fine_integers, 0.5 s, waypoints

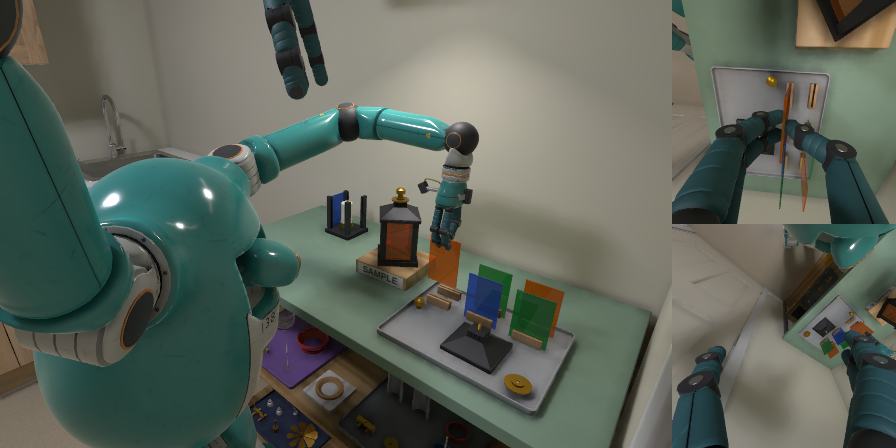R 237 -178 550, 25 0 -97, 0 100 0, 126, tips 0 -75 146, 12 74 147, -12 74 147. L 511 234 181, -5 -5 -100, 65 75 -7, 0, tips 0 8 145, 12 -6 147, -12 -7 146. Base. Camera 278 -582 561, -2 92 -38, 100 2 0
23696,-17752,55037,1,28929,59,12610,0,-7490,14558,1151,7363,14674,-1152,7364,14674,51105,23446,18112,-10879,-29157,938,0,0,800,14507,1152,-631,14665,-1151,-702,14607,0,0,0

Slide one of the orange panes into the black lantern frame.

23718,-17769,55019,3,28933,60,12610,0,-7487,14560,1152,7360,14675,-1151,7360,14675,38516,30947,28992,-10870,-29118,896,0,0,-720,13697,1152,661,14046,-1151,411,14121,-15,-14,3
